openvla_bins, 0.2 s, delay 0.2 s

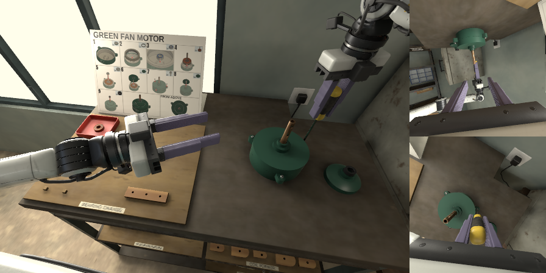R 318 -67 528, 0 66 75, 98 -14 12, 29. L 7 -19 429, 93 -23 28, -35 -70 62, 60. Base. Head 12 49. Camera 534, 0 -66 -75

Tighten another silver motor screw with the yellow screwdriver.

128 128 128 128 68 59 0 128 128 128 128 128 128 119 128 128 128 128 128
